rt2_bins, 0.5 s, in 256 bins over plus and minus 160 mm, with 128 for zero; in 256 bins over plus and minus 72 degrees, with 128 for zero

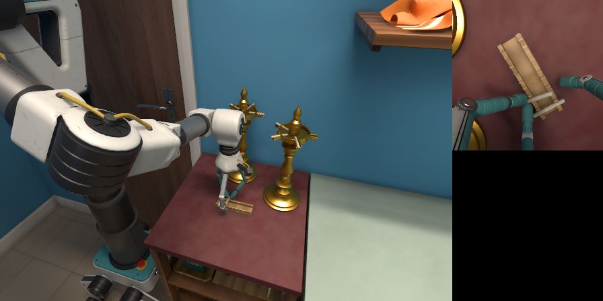R 460 85 23, 0 1 -100, -87 -49 -1, 35, tips 0 -7 200, 48 28 199, -7 4 201. Camera 619 -445 638, -24 76 -60, 95 30 -1

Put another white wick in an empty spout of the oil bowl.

0 133 127 209 128 129 82 226 128 128 128 128 128 128 128 128 128
